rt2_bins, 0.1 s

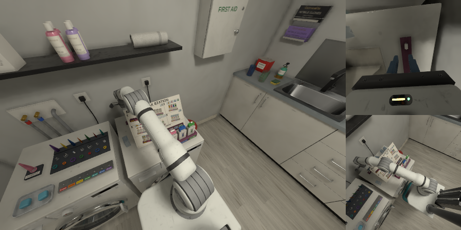R 771 131 86, 1 -1 -100, 100 0 1, 28. Base. Camera -4 113 787, 62 -32 -71, -46 -89 0

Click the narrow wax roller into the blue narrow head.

0 131 131 120 128 128 128 191 128 128 128
